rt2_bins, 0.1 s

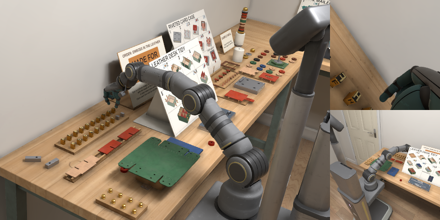R 683 -187 51, 1 -19 -98, 100 -4 2, 14, tips 13 21 105, 13 58 105, 5 37 63. Base. Camera -196 1185 887, 38 -80 -46, -87 -48 12

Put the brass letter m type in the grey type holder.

0 128 128 128 128 128 128 211 128 128 128 128 128 128 128 128 128 128 128 128
